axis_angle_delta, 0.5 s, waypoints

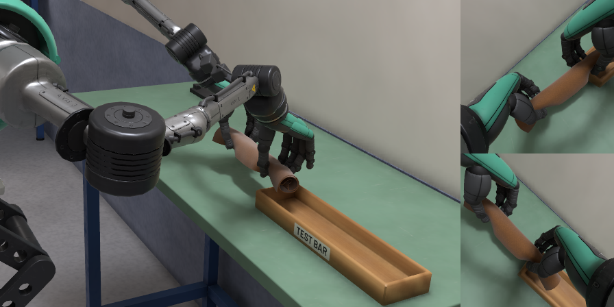R 531 -261 931, -1 12 -99, 96 27 2, 25, tips 19 20 125, 21 64 126, 4 57 128, -13 54 121, -28 89 109. L 535 -127 934, 0 -13 -99, -97 23 -4, 26, tips 16 -20 125, 21 -63 126, 4 -60 127, -13 -56 122, -28 -70 109. Base. Camera -148 -1289 1427, 46 81 -36, 88 -48 5

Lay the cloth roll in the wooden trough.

right position: 0.0 0.1 0.2; rotation: 0.24 -0.15 0.96 0.1; gripper: 1.0; thumb: -0.1 2.9 -0.8; index: -0.1 -1.3 -0.4; middle: 0.1 -1.3 -0.6; ring: 0.0 -0.3 -0.1; little: 0.0 0.0 0.0
left position: 0.0 0.0 0.1; gripper: 1.1; thumb: 0.2 -3.0 -0.8; index: -0.1 1.7 -0.6; middle: 0.1 1.0 -0.5; ring: 0.1 0.5 -0.2; little: 0.0 0.1 0.0
base: 0.0 -1.9 0.0
